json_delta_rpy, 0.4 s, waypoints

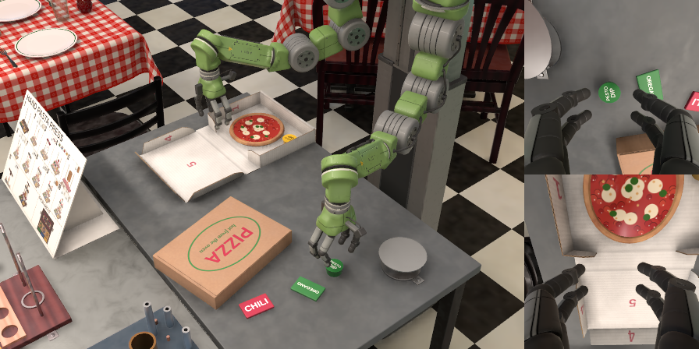R 472 -308 95, 0 0 -100, -1 100 0, 75, tips 18 -45 147, 18 45 147, -18 45 147, -18 -45 147. L 543 357 80, 0 0 -100, 100 1 0, 60, tips 19 38 146, 18 -38 146, -18 -38 147, -18 38 146. Base. Camera 1311 1177 1241, -44 -64 -63, -81 58 -3

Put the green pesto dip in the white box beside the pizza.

{"right": {"position": {"x": 0.1, "y": 0.2, "z": -0.1}, "thumb": {"thumb_x": 0.1, "thumb_y": 0.2, "thumb_z": 0.0}, "index": {"index_x": 0.0, "index_y": 0.3, "index_z": 0.0}, "middle": {"middle_x": 0.0, "middle_y": -0.1, "middle_z": 0.0}, "ring": {"ring_x": 0.0, "ring_y": -0.3, "ring_z": 0.0}}, "left": {"position": {"x": -3.6, "y": -3.4, "z": -55.6}, "rotation": {"roll": 0.0, "pitch": 0.1, "yaw": 0.0}, "grip": 0.23, "thumb": {"thumb_x": -0.7, "thumb_y": -17.5, "thumb_z": 0.1}, "index": {"index_x": 0.0, "index_y": 17.3, "index_z": 0.1}, "middle": {"middle_x": 0.0, "middle_y": 18.1, "middle_z": 0.1}, "ring": {"ring_x": 0.0, "ring_y": -18.1, "ring_z": 0.1}}, "base": {"forward": 0.1, "left": -0.1, "turn_left": 0.0}}
